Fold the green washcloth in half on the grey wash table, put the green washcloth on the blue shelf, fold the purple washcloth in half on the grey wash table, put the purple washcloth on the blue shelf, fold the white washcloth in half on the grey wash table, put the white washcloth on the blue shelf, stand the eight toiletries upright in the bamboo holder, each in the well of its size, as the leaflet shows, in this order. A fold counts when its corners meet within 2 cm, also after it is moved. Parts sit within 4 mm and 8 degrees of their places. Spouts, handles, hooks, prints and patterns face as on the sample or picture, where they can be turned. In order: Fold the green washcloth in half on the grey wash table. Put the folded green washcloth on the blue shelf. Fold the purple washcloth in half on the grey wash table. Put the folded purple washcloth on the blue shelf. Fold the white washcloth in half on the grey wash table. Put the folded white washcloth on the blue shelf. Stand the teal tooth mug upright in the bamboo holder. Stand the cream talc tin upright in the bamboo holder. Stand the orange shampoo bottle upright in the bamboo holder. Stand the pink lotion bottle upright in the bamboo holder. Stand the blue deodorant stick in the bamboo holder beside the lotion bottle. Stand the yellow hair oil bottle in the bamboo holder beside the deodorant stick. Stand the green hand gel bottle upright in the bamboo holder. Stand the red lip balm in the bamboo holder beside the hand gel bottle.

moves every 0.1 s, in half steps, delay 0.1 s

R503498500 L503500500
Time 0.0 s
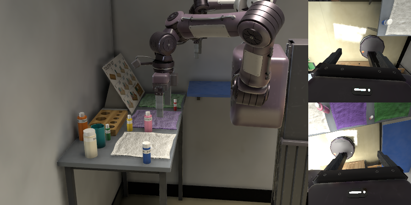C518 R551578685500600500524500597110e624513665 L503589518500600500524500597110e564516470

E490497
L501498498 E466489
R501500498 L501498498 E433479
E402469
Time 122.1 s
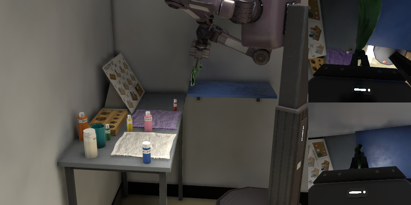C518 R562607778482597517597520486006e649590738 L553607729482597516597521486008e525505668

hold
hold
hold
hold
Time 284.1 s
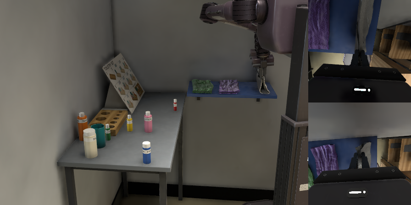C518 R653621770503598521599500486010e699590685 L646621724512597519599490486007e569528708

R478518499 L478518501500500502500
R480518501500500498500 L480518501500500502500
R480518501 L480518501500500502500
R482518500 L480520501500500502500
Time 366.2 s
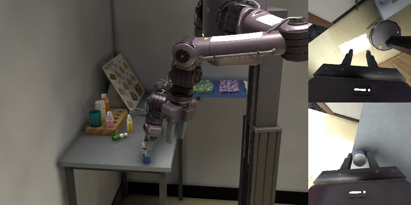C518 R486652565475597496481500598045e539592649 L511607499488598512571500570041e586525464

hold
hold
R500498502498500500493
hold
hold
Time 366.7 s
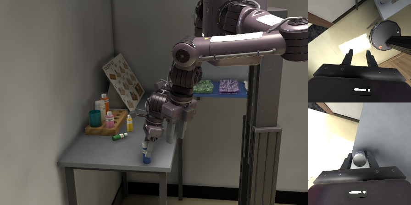C518 R486652565475597495481500598045e539592649 L511607499488598512571500570041e586525464

hold
R502498501500500502493
hold
R500500502500500500493
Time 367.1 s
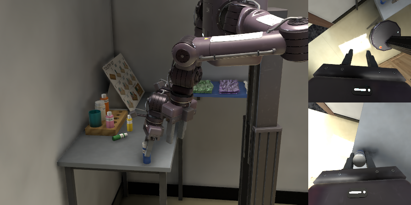C518 R486652565474597495481500598032e539592649 L511607499488598512571500570041e586525464

hold
hold
hold
hold
hold
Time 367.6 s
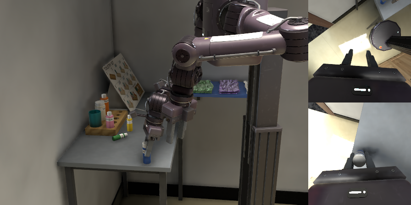C518 R486652565475597495481500598031e539592649 L511607499488598512571500570041e586525464

R503496503
R501490504
R501484504
R499480504
R499480506
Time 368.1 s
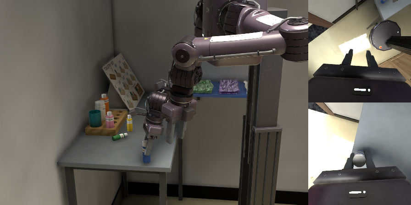C518 R486650565474597495481500598031e540592649 L511607499488598512571500570041e586525464

R501480504
R501484504
R501488504
hold
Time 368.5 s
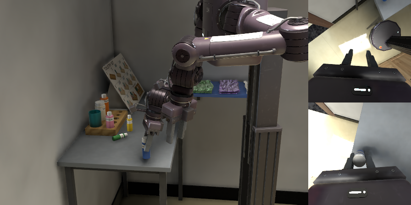C518 R485647566475597495481500598031e540592650 L511607499488598512571500570041e586525464

R500496502
hold
hold
R500490510500502500500
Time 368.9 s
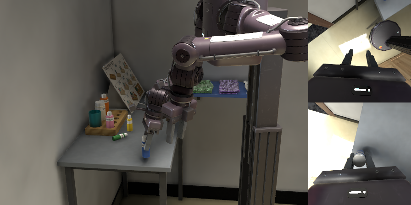C518 R485646566475597495481500598031e541592649 L511607499488598512571500570041e586525464

R497480521
R494470534500504500500
R491460546500506500500
R489454556500506500500
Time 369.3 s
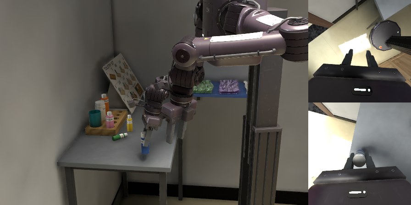C518 R484642570475597495483500598031e543593651 L511607499488598512571500570041e586525464

R487452563500506500500
R485458565500508500500
R485466565500508500500e530504505
R486476569502508500500e530502505
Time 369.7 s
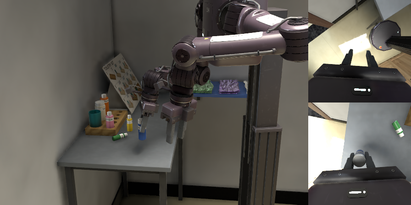C518 R481632585475597496488501599031e552594656 L511607499488598512571500570041e586525464

R487482575502508500500e533502508
R487484583500508502500e540502511
R487486590500510502500e543500506
R488486594500510500500e541498498
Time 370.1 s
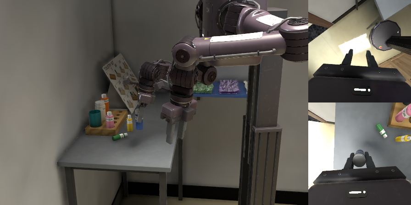C518 R478628599474597498493500600031e558594657 L511607499488598512571500570041e586525464

R486488594500510500500e537498491
R483492591500510500500
R480494587500510500500
R476494580502510501500
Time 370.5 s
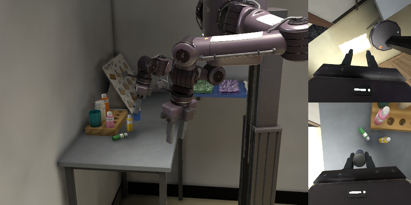C518 R474626620474597500501501600031e568594655 L511607499488598512571500570041e586525464

R472496573502508501500
R468498570500508500500
R466498570500510500500
R461498567500510500500
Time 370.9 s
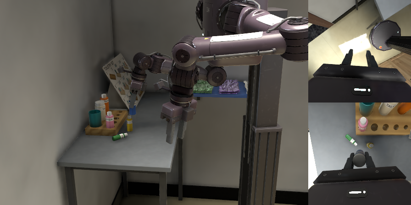C518 R468625636475597501507500600031e567594649 L511607499488598512571500570041e586525464

R458498564500508500500
R458498556500506502500
R460498547500506502500
R463500534
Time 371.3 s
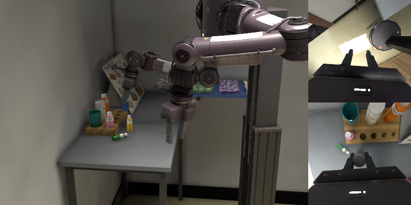C518 R457625651475597503514500599031e557595647 L511607499488598512571500570041e586525464

R464504519
R464512513
R466520510
R469528510
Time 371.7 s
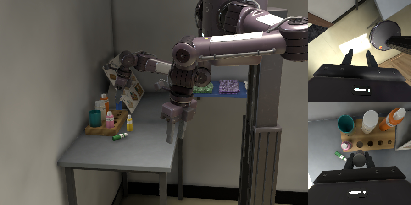C518 R449627655475597504515500599031e549594649 L511607499488598512571500570041e586525464

R475532508
R485528506
R493526504
R497526503
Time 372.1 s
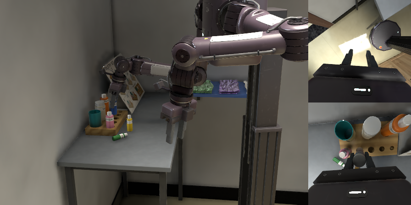C518 R444633656475597504515500599031e547594652 L511607499488598512571500570041e586525464

R499526502
R500524500
R502524501
R500516502
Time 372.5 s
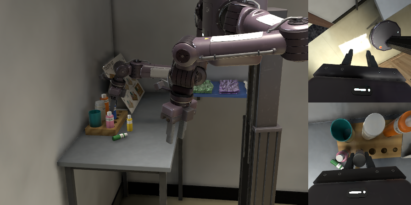C518 R443639656475597504515500599031e546593654 L511607499488598512571500570041e587525464

R502510501
hold
R502500501
hold
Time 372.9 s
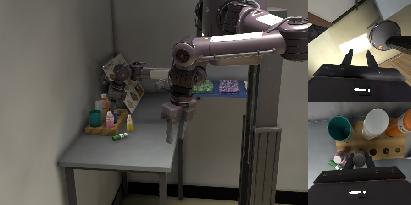C518 R443642656474597504515500599031e547593655 L511607499488598512571500570041e586525464

hold
R500500502
hold
R500502502
R500502502
R502504501
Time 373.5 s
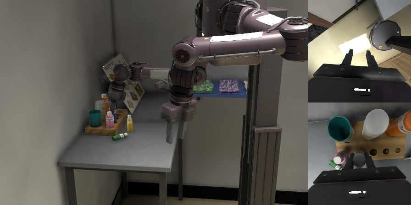C518 R443643656474597504515500599031e547593655 L511607499488598512571500570041e586525464

R502506501
R502508501
R502508501
R502506501
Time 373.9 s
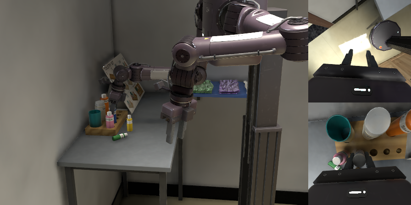C518 R443644656474597504515500599031e547593656 L511607499488598512571500570041e586525464

R500504502
R500502502
hold
hold
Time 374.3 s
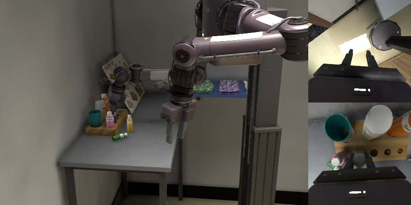C518 R443645656474597504515500599031e547593656 L511607499488598512571500570041e586525464

R502500501
R502504501
R502508501
R503510503
R503510503
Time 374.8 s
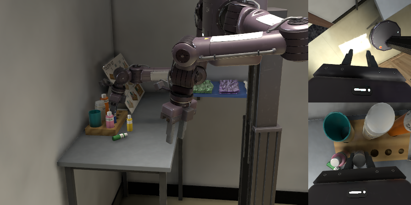C518 R443647656474597504515500599031e547593656 L511607499488598512571500570041e586525464

R500512502
R500512502
R502510501
R502506501
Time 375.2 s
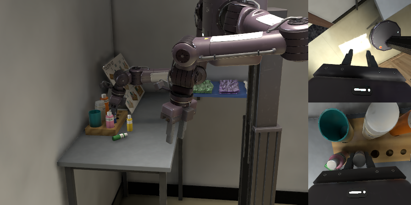C518 R443650656474597504515500599031e547593657 L511607499488598512571500570041e586525464

R502504501
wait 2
R502502501500500500510
R502500501500500500508
hold
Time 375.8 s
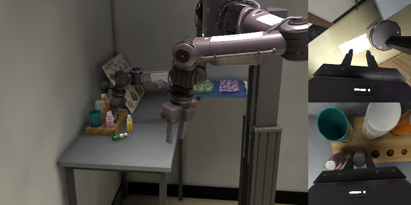C518 R443650656474597504515500599031e547593658 L511607499488598512571500570041e586525464

hold
hold
hold
hold
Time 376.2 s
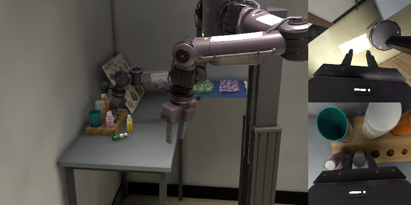C518 R443650656474597504515500599039e547593658 L511607499488598512571500570041e586525464

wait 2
R502488501
R506476501
R511464502
R515454501
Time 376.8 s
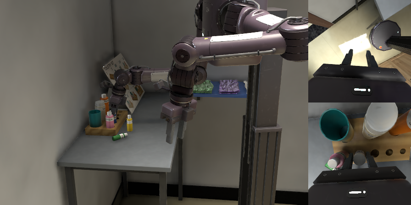C518 R444647656474597504515500599039e548593656 L511607499488598512571500570041e586525464

R516452500500502500500
R518458498
R520472499
R522486497
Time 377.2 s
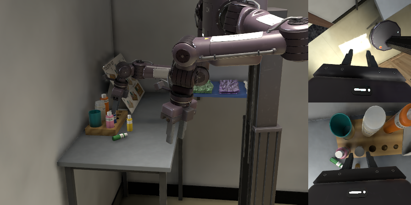C518 R446638655474597504516500599039e550594654 L511607499488598512571500570041e586525464

R529496491
R536500487
R541500484
R543500483
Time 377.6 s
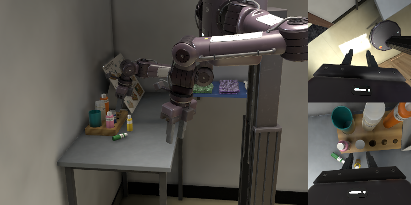C518 R452637653474597504516500599039e556595653 L511607499488599512571500570041e586525464

R541500484
R537500485
R528500489
R519500493
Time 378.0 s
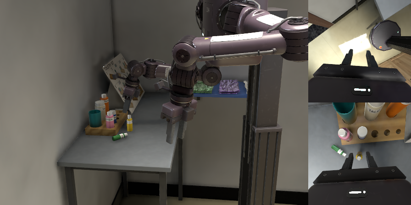C518 R461636649474597504516500599039e564594654 L511607499488598512571500570041e586525464

R510498498
R504500501
hold
hold
R500506502
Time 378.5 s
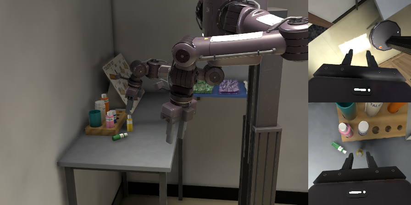C518 R463637648474597504516500599039e566594654 L511607499488598512571500570041e586525464

R502512501
R503522503
R503532503
R500538502
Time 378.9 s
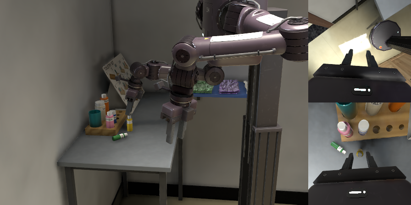C518 R464641648475597504516500599039e567594656 L511607499488598512571500570041e586525464

R502540501
R502538501
R502534501e493498520
R500524502
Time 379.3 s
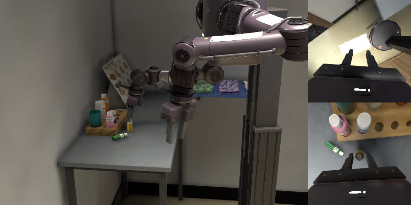C518 R464649648475597504516500599039e566594660 L511607499488598512571500570041e586525464

R500514502
R502506500
hold
hold
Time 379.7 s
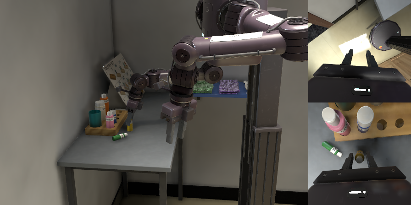C518 R463652648474597504516500599039e566593661 L511607499488598512571500570041e586525464

hold
R500500502500500500493
hold
hold
hold
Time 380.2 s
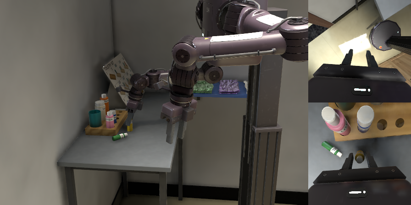C518 R463652648474597504516500599033e566593661 L511607499488598512571500570041e586525464

R503498503500500500493
hold
R502500501500500500493
hold
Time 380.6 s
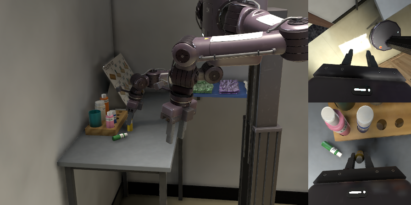C518 R464652648475597504516500599026e566593662 L511607499488598512571500570041e586525464

R500498502
hold
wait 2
R502496501
R503490503
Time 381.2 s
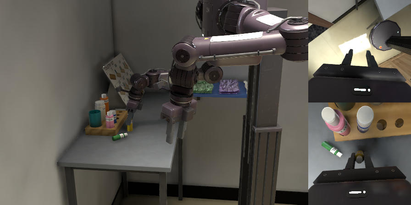C518 R463652648475597504516500599026e566593662 L511607499488598512571500570041e586525464

R501486504
R501482504
R501478504
R501480506
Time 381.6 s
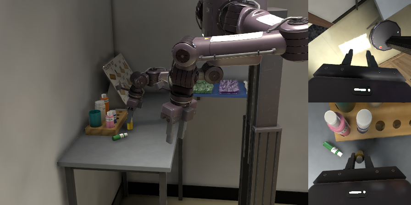C518 R463649648475597504516500599026e566594660 L511607499488598512571500570041e586525464

R501484504
R500488502
hold
hold
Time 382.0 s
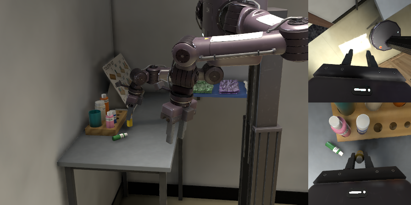C518 R463646649475597504516500599026e566594659 L511607499488598512571500570041e586525464

hold
R501494512
R500486527
R499478539
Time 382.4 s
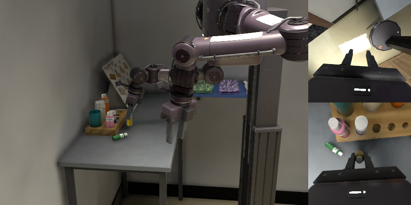C518 R463645650475597504516500599026e566594658 L511607499488598512571500570041e586525464

R495472548
R492470553
R488474552
R483480541
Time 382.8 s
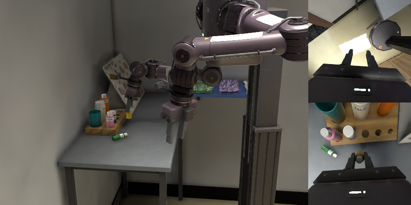C518 R461639662474597504516500599026e563595651 L511607499488598512571500570041e586525464

R478488528
R468492520
R461494518
R457496517
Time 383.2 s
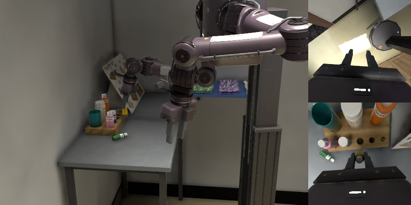C518 R454637667475597504516500599026e555595651 L511607499488598512571500570041e586525464

R459498516
R466498512
R477500508
R489504505
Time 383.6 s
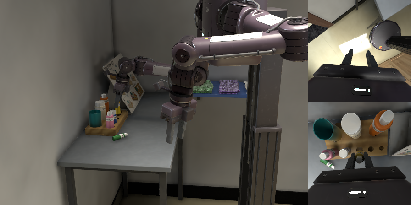C518 R447637669475597504516500599026e549594653 L511607499488599512571500570041e586525464

R495510503
R498518500
R498520500
R500518502
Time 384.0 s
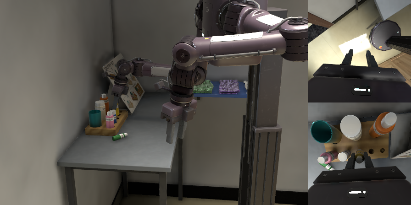C518 R445640669475597504516500599026e547594655 L511607499488598512571500570041e587525464

R500512502
hold
R502500501
hold
hold
